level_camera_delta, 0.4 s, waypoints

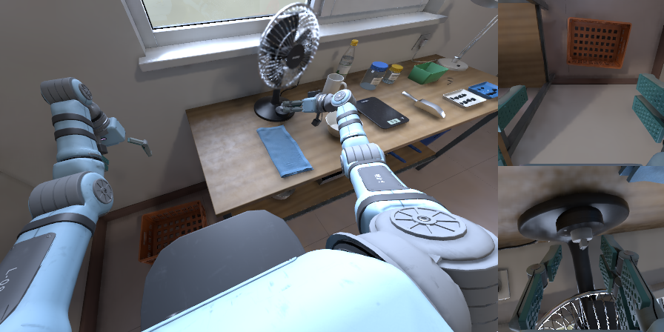R 188 434 656, -56 50 66, -81 -17 -55, 48. L -396 430 342, 0 100 0, -93 0 -37, 120. Camera 512, 0 80 60, 100 0 0

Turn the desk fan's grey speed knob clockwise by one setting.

R483516521500500500500 L500501500500500500500
